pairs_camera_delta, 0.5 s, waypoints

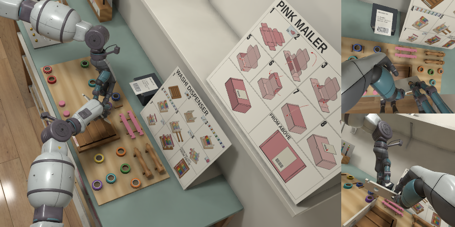R -278 1 1498, 20 13 97, 70 -71 -5, 0, tips 22 45 153, 31 66 155, 6 66 154. L -287 -57 1545, -25 96 -13, -29 -20 -93, 31, tips 21 -23 153, 22 -94 155, 9 -54 93. Base. Camera 1388, 16 -60 -79

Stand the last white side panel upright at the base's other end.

R: position x=+2 y=+3 z=+4 rotation rx=-3.6 ry=-12.5 rz=-8.8 grip=-1 thumb thumb_x=+2 thumb_y=+21 thumb_z=-8 index index_x=-2 index_y=-15 index_z=-6 middle middle_x=+1 middle_y=-7 middle_z=-3 | L: position x=-51 y=-58 z=+35 rotation rx=+20.2 ry=+19.6 rz=+1.8 grip=-1 thumb thumb_x=+0 thumb_y=+0 thumb_z=+0 index index_x=+0 index_y=+0 index_z=+0 middle middle_x=+0 middle_y=+0 middle_z=+0 | base forward=+0 left=+0 turn_left=+0.0
